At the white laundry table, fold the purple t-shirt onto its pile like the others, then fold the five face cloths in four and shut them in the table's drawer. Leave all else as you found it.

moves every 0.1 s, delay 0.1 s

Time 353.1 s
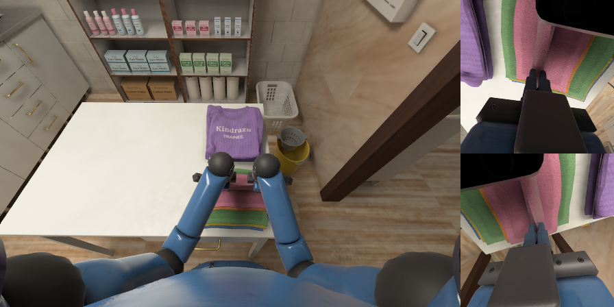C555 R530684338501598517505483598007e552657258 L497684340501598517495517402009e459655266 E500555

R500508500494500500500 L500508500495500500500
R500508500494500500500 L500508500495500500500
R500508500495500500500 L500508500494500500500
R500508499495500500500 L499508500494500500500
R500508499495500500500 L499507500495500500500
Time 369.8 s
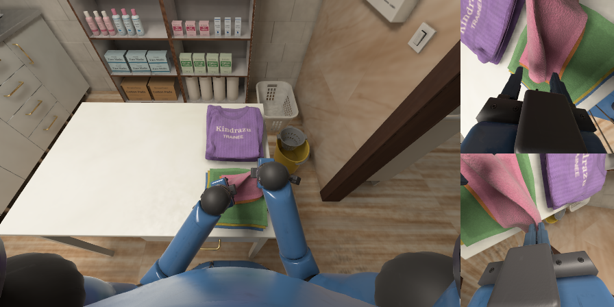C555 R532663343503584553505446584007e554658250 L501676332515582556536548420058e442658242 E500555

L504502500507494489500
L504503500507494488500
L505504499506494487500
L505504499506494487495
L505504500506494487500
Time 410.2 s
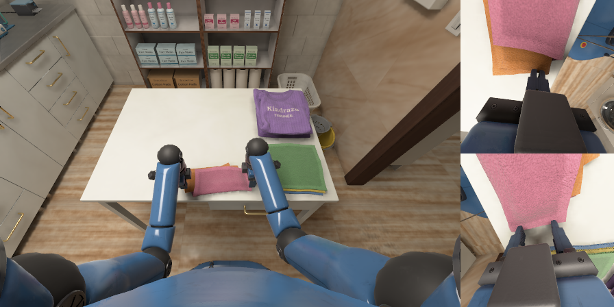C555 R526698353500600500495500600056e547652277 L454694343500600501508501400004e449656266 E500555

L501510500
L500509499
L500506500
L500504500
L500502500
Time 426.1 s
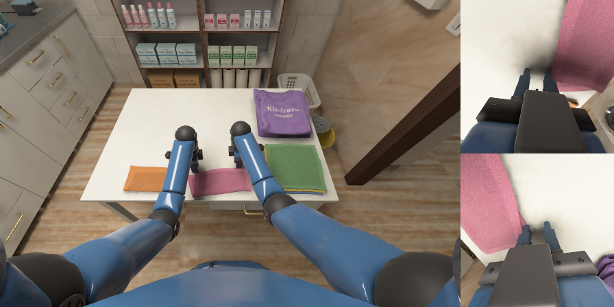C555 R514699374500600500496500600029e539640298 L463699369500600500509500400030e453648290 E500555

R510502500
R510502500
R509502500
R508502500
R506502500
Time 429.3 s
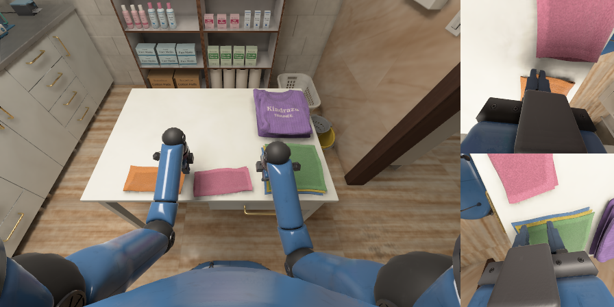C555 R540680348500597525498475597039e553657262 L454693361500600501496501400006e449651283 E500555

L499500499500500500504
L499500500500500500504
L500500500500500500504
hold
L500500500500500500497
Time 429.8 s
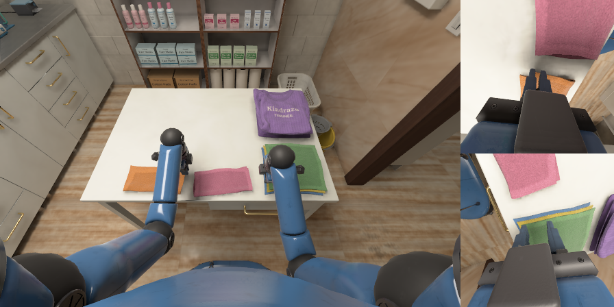C555 R541679347500597526498474597039e553657261 L454693361500600501496501400010e449651282 E500555

L500500500
hold
hold
hold
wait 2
L500501499
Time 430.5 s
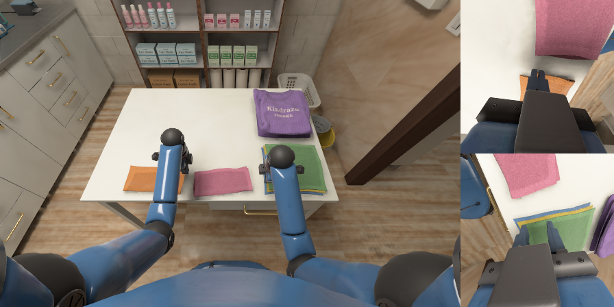C555 R541679347500597526498474597039e553657261 L454693361500600501496501400003e449651282 E500555

L500503499
L499505500
L499506500
L499507500
L500508499
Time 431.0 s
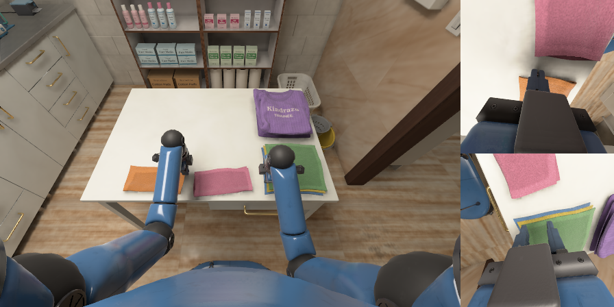C555 R541679347500597526498474597039e553657261 L453696361500600501496501400003e449651282 E500555

L500507499
L500506500
L500504500
L500503500
L500502501
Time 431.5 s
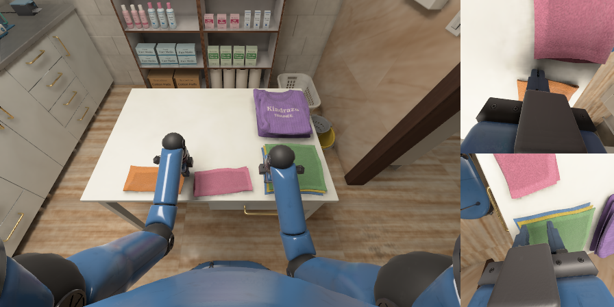C555 R541679347500597526498474597039e553657261 L453699361500600501496501400003e449652281 E500555

L500501502
L500501504
L500501506
L500501508
L500501508
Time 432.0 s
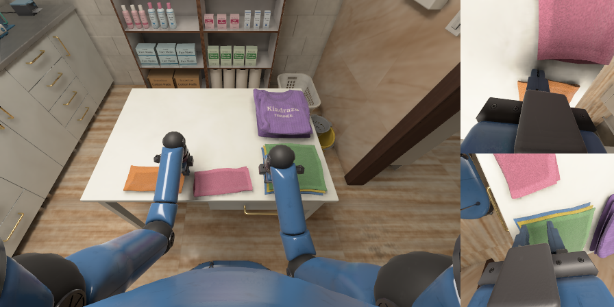C555 R541679347500597526498474597039e553657261 L453699363500600500496500400003e449651284 E500555

L500501508
L500501509
L499501508
L499501507
L500501505
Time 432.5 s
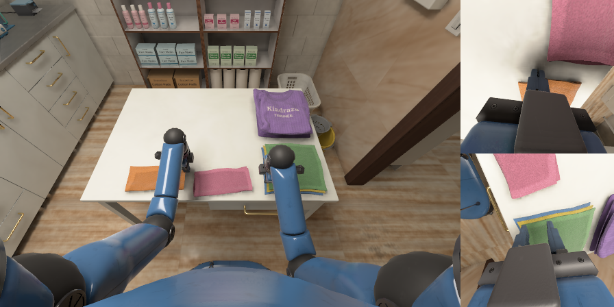C555 R541679347500597526498474597039e553657261 L453699367500600500496500400003e449649287 E500555

L500501503
hold
L500501501
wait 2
L500498500500499500504
L500495500500497500506
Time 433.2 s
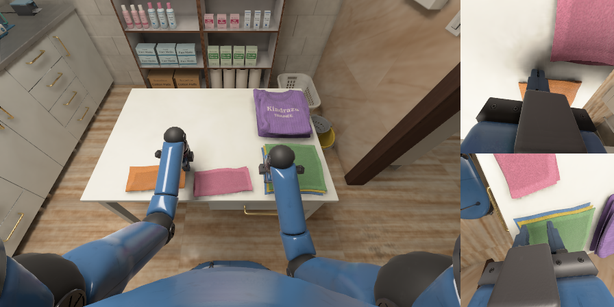C555 R541679347500597526498474597039e553657261 L453698368500600500496500400003e449649288 E500555

L500494500500494500500
L500493500500493500509
L500495501500491500500
L499498502500489500505
L498500502500487500500
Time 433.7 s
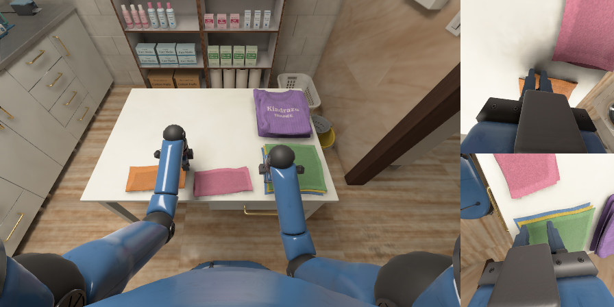C555 R541679347500597526498474597039e553657261 L453696368500600500512500401017e449648289 E500555

L496500503500485500505
L496500504500484500500
L496500504500484500503
L496500503500485500500
L496500503500487500500
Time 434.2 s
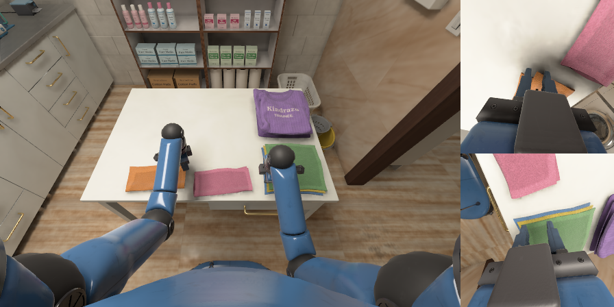C555 R541679347500597526498474597039e553657261 L451696370500600500540500408025e449647290 E500555

L497499502500491500500
L498499501500494500500
L499501501
L499503500500499500503
L500504500
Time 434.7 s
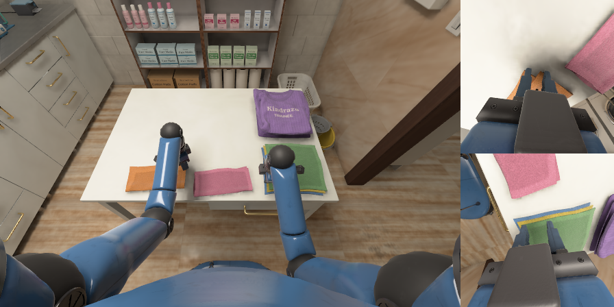C555 R541679347500597526498474597039e553657261 L450697371500600500549500413025e448647291 E500555

L500505500
L500505500
L500504500500500500497
hold
hold
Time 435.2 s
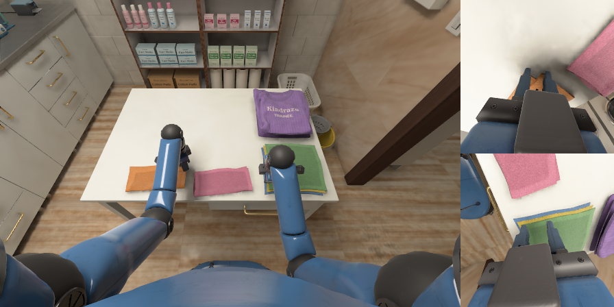C555 R541679347500597526498474597039e553657261 L450699371500600500549500413028e448647291 E500555

L500502500500500500496
L500502500500500500509
hold
hold
L500501500500500500497
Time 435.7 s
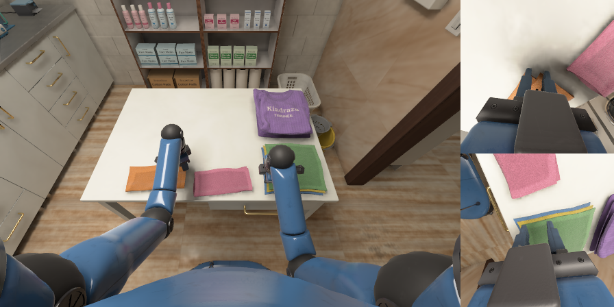C555 R541679347500597526498474597039e553657261 L450699371500600500549500413027e448647292 E500555

L500501499500500500497
hold
hold
hold
hold
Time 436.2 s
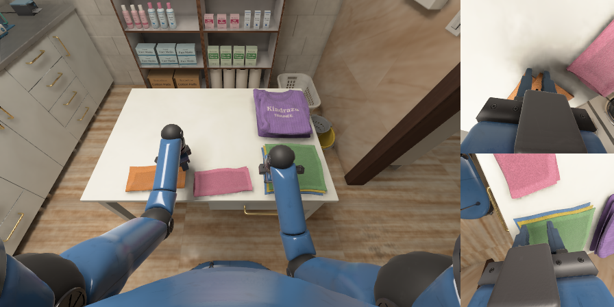C555 R541679347500597526498474597039e553657261 L450698371500600500549500413024e448647291 E500555

L500502500500501500496
L500502501
L499501501500500500493
L499501502
L498502502500500499496
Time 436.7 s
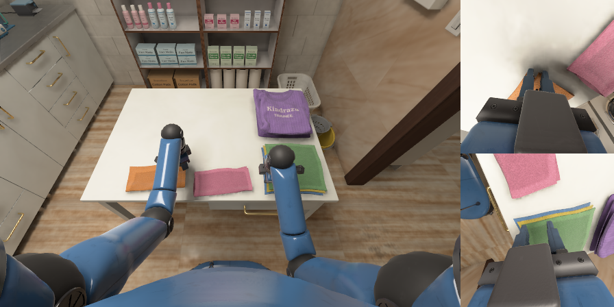C555 R541679347500597526498474597039e553657261 L450699371500600500549500413017e448647292 E500555

L498502502
L499501502500500500497
L499501502
L499502502500500500497
hold
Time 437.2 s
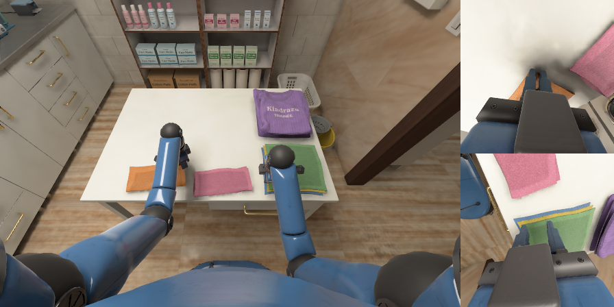C555 R541679347500597526498474597039e553657261 L449699373500600500549500413006e448646293 E500555

L499501501500500500497
L498501502
L498502502500500500504
L499502502
hold
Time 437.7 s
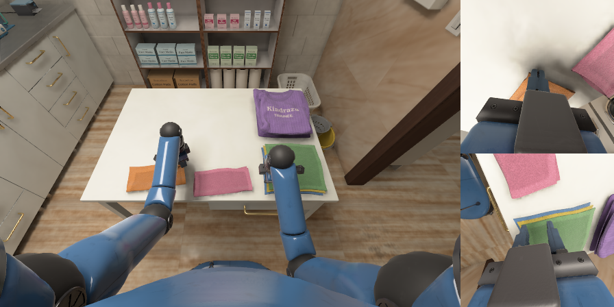C555 R541679347500597526498474597039e553657261 L448699373500600500549500413003e448646294 E500555

hold
L500501501501500500497
hold
L500502500
L500502500500500500508
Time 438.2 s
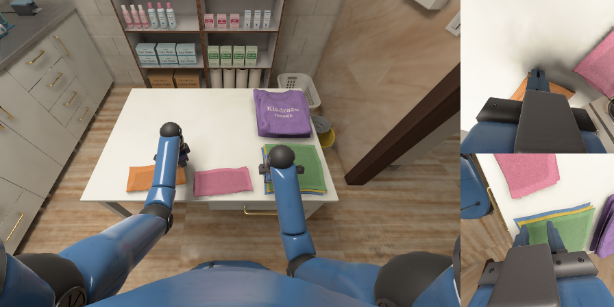C555 R541679347500597526498474597039e553657261 L448699374500600501549500413003e448646294 E500555

hold
hold
hold
hold
hold
L500501500500501500510
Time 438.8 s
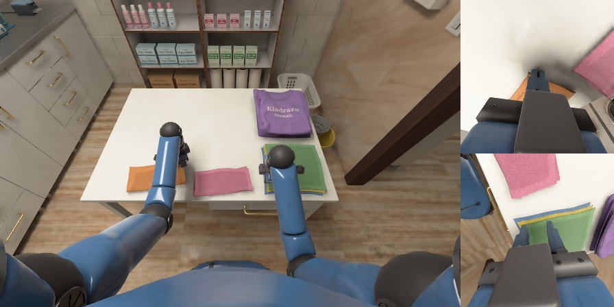C555 R541679347500597526498474597039e553657261 L448699374500600500549500413004e448646294 E500555

L500500500
L500498499
L500496499500500500504
L501493500500499500500
L502491500500498500503
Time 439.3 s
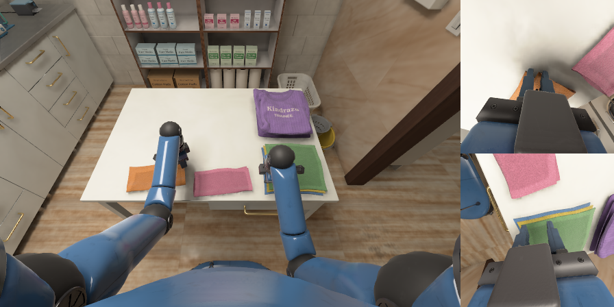C555 R541679347500597526498474597039e553657261 L448697373500600500549500413017e448646294 E500555

L503489500500497500500
L503488500500495500504
L504488498501494500500
L505488496502492499505
L507487492503489499500
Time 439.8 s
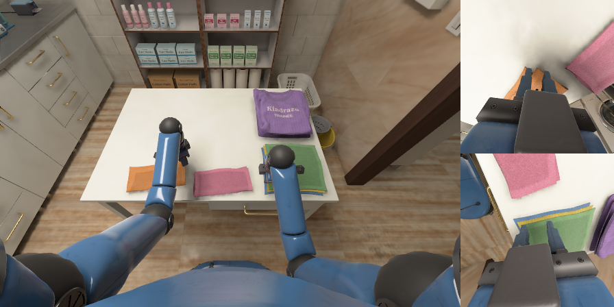C555 R541680347500597526498474597039e553657261 L450691373500600502558502419029e449646293 E500555

L510487489504487500506
L511487486506486499500
L512487484507485498505
L513487483507484498500
L513487483507484498505
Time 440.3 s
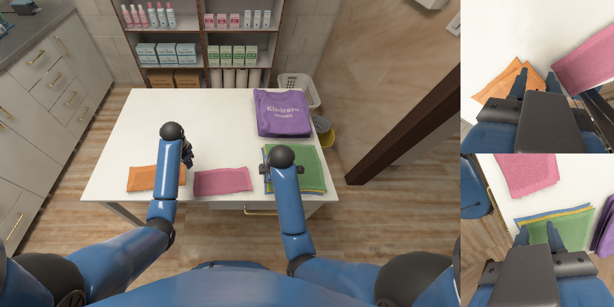C555 R541679347500597526498474597039e553657261 L456683365500599514578508438040e450651282 E500555

L512488484507484498500
L511489485507485497504
L510491486506488497500
L508493488505490497500
L506495492504492498500
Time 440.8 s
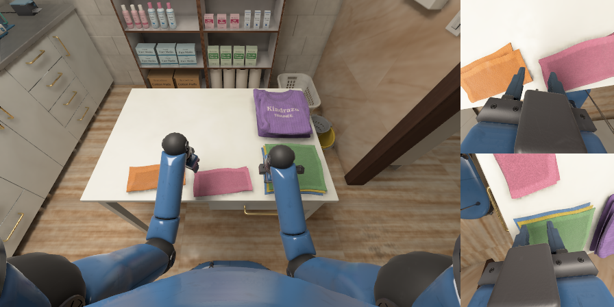C555 R541679347500597526498474597039e553657261 L462678357500597526592510462049e451655270 E500555

L504497495502495499500
L502498497
hold
hold
B499499500
B491499500
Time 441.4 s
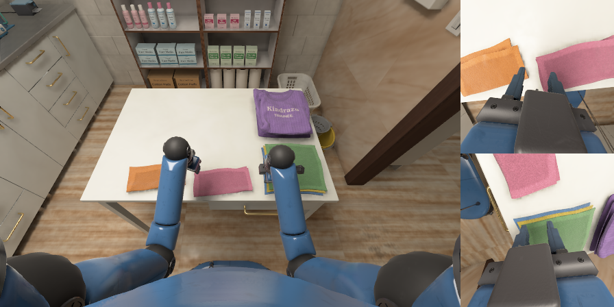C555 R541680347500597526498474597039e553657261 L463677355500596528594510466049e451655268 E500555

B478499499
R500498497501500500500 B469498499
B471498499
B484499499
hold
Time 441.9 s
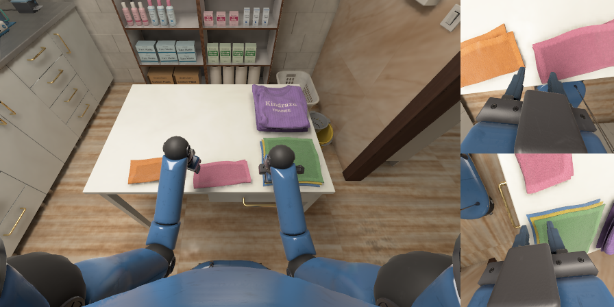C555 R540679348500596527498473596039e553657262 L463676356500596528594510466049e451656270 E500555

hold
B500500500
hold
hold
hold
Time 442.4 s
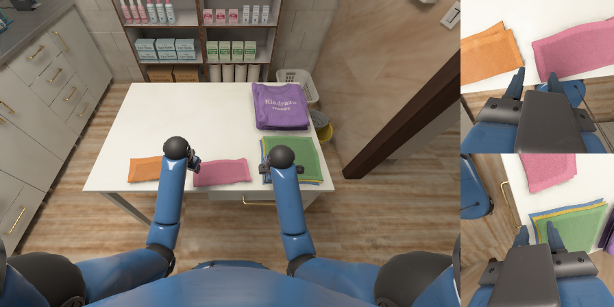C556 R541680346500597526498474597039e553657259 L463677355500596527594509466049e451655267 E500555

hold
R500503500500500500500
R501505497501500500500
R502505491503501500500 L500500500
R503506485504501500497
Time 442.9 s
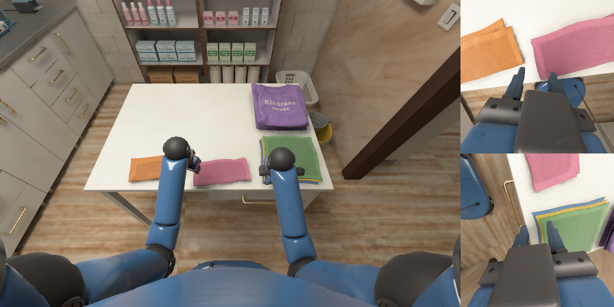C555 R541681345500596528498472596039e554657255 L463677355500596527594510466049e451655267 E500555

R504508482505501501500
R504510482506501501500
R504512483507501500500
R504514485507501500500
R503514487506501501500
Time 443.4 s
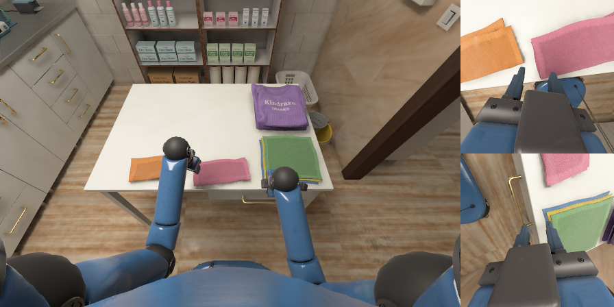C555 R543686336501593538500462593036e557657238 L463677355500596528594510466049e451656268 E500555

R503514489506500501500
R503516492506500500500
R502519495505500500497
R501523497505500500497
R502526497506500500497
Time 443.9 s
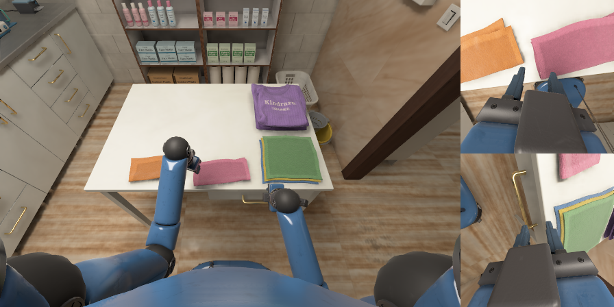C555 R544695332500588548501452588036e560655226 L463677355500596528594510466049e451656268 E500555

R502528497506500500500
R502527497506500500500
R501525497505500500500
R501522498504500500500
R501516499503500500500
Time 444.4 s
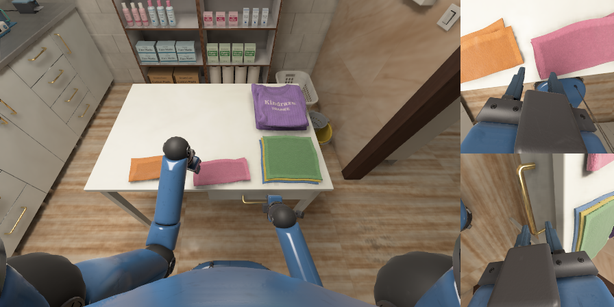C555 R545710331500583556501444583033e561654220 L463677355500596528594510466049e451656268 E500555

R501510499502500500500
R500505499
hold
hold
hold
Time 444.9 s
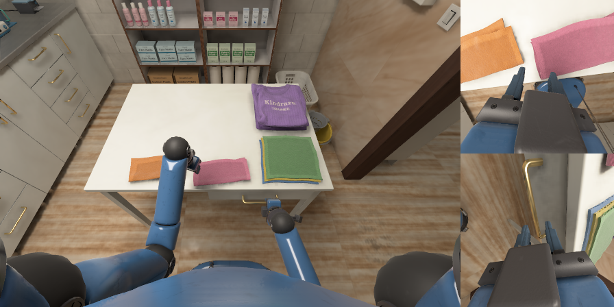C555 R545714330500581558501442581033e561653219 L463677355500596528594510466049e451656268 E500555

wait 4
R499502501501500500500
R499504503
R500507505
R501510507
R500512508
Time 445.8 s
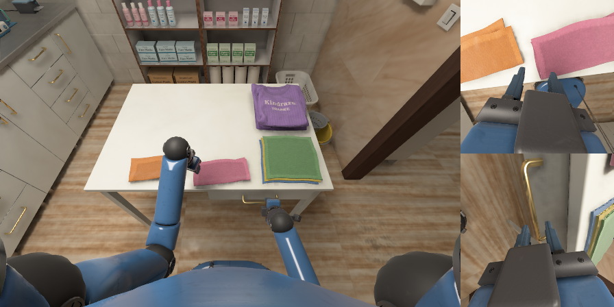C555 R545717332500581559501441581033e561654221 L463677355500596528594510466049e451656268 E500555

R500513509
R500512508
R500511507500500500497
R500508505
R500505503
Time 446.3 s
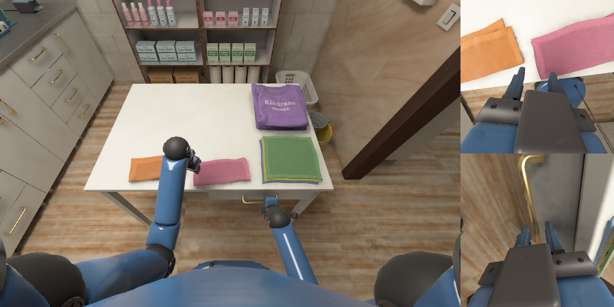C555 R545724336500581559501441581033e559655226 L463677355500596528594510466049e451656268 E500555

R500502501
R500501500
hold
R500500500500500500485
hold
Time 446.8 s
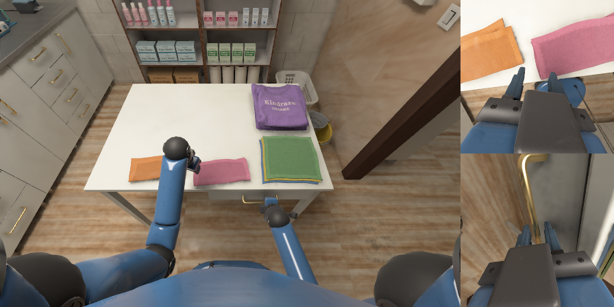C555 R545724337500581559501441581016e559656227 L463677355500596528594510466049e451656268 E500555

hold
hold
R500499500500500500485
hold
hold
hold
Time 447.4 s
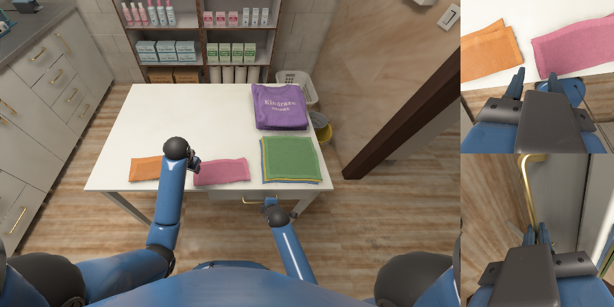C555 R545724337500581559500441581011e559656226 L463677355500596528594510466049e451656268 E500555

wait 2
R500500499
R500500497
R500500494
R500500491
R500500487
R500500483
R500500481
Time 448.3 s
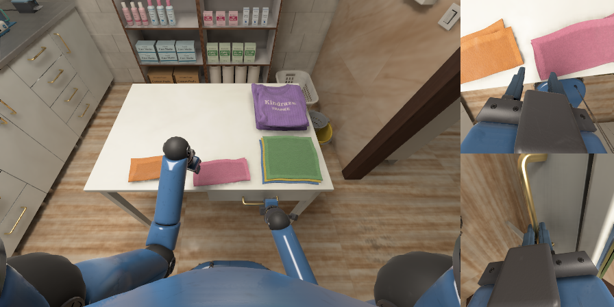C555 R545724333501580560500440580011e560655223 L463677355500596527594510466049e451655267 E500555

R500500481
R500500483
R500500485
R500500487
R500500489
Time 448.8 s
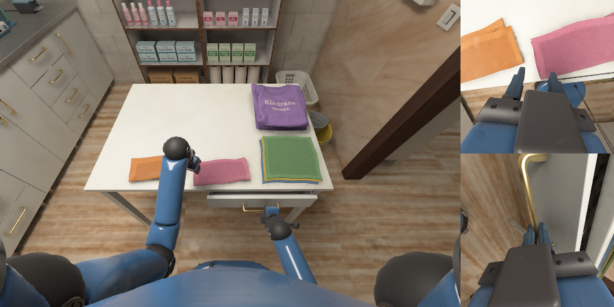C555 R545724326501580559500441580011e563653217 L463677355500596528594510466049e451656268 E500555

R500500490
R500500490
R500500493
R500500495
hold
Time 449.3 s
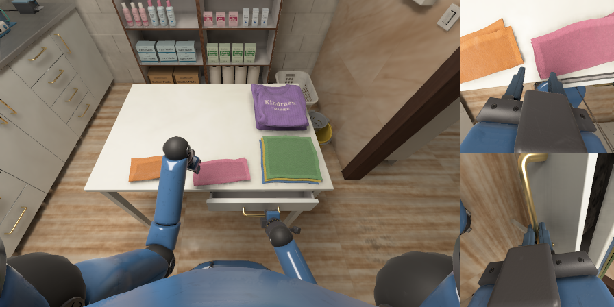C555 R545724322501581559500441581011e564651214 L463677355500596528594510466049e451656268 E500555

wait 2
R500500498
R500500496
R500500493
R500500490499500500500
R500500487
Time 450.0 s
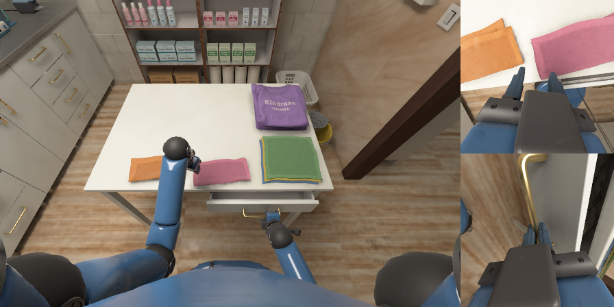C555 R545724320501581559500441581011e565651212 L463677355500596528594510466049e451656268 E500555

R500500484498500500500
R500500482
R500500481498500500500
R500500480498500500500
R500500479498500500500
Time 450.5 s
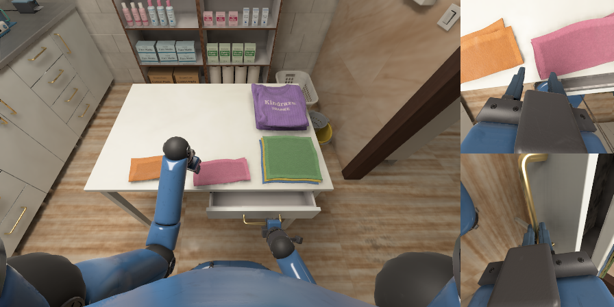C555 R545724311501582557500443582011e570647207 L463677355500596528594510466049e451655268 E500555

R500500478498500500500
R500500477497500500500
R500500477
R500500477498500500500
R500500478498500501500
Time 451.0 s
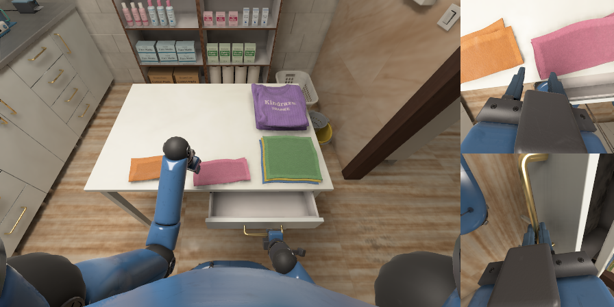C555 R545724299501584555500445584011e581643203 L463677355500596528594510466049e451656268 E500555

R500500479498500501500
R500500479498500500500
R500500480498500500500
R500500482498500500500
R500500484498500500500
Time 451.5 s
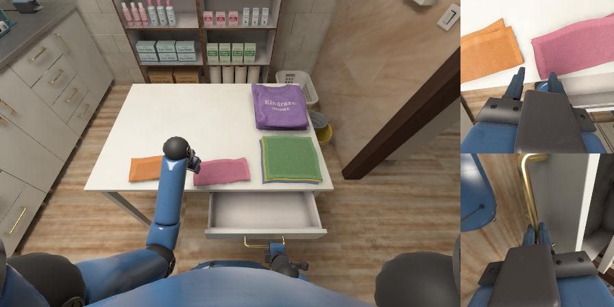C555 R545724289501585552501448585011e596639208 L463677355500596528594510466049e451656268 E500555

R500500486498500501500
R500500489
R500500492
R500500494499500500500
hold
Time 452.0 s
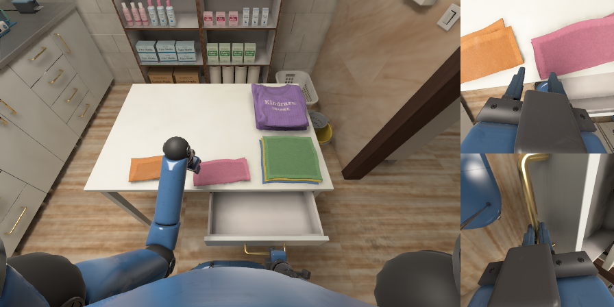C555 R545724283501586551501449586011e605637217 L463677355500596528594510466049e451656268 E500555

hold
hold
R500500499499500500510
R500500499499500500523
R500500499499500501500
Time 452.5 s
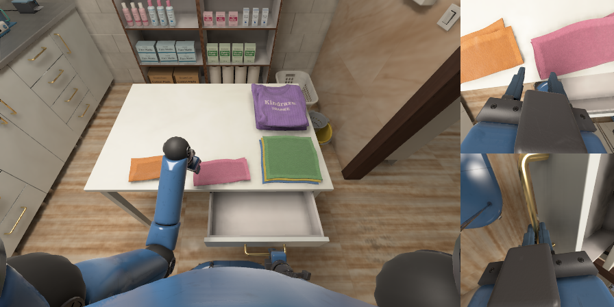C555 R545724283501586550500450586011e605637217 L463677355500596528594510466049e451656268 E500555

R500500498498500501500
R500497498497500500500
R499494497496500500500 L499500501
R499490495495500500500 L498500501
R500487493494500500500 L497499502
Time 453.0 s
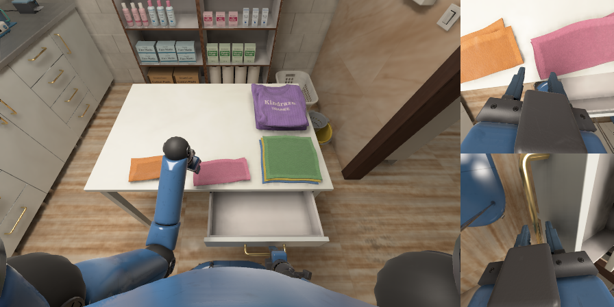C555 R545723282500589546501454589034e602636211 L463677356500596528594510466049e451655269 E500555

R500485494494500500500 L497499502500499499500
R500484496494500500500 L497500502500498499500
R499483500495501500500 L495500502500498500500
R499482503495501500503 L493500502500498500500
R499481507496502501500 L491501503499497499500
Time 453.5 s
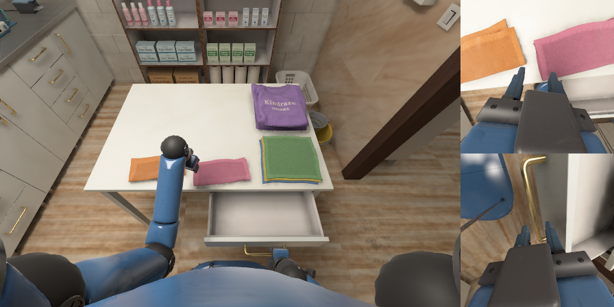C555 R544714280501593536501464593034e595636202 L461677357500596528594509468049e450655270 E500555

R499479510496503501500 L489501503499497499500
R499478512496504501500 L487501504499496499500
R499478514496505501500 L486501504498495499500
R499479516496505501500 L485501504498495499500
R498480518496505502503 L484502504498495499500
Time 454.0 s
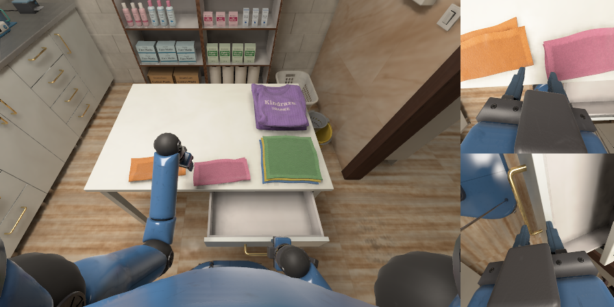C555 R544702286501596528509472595037e579641199 L454677359500597525597506475049e449655272 E500555

R497482519497506502500 L484502505498495499500
R497484519498507501500 L484502505499495499500
R495486520499508502500 L484502505499495499500
R493487522499509502500 L484502505498495499500
R488488526499511502500 L483502505498495499500
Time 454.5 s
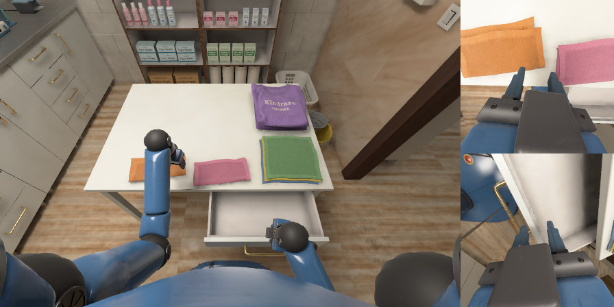C555 R542693297500597524522476595040e569649210 L445679361500598522599503485049e447653276 E500555

R484489529499512503503 L481502507498495499500
R480489532499513503500 L480503507498495499500
R477490534499515503504 L480503507499494499500
R475490535500516504500 L481503507499494499500
R475491535500516504500 L481503506498495499500
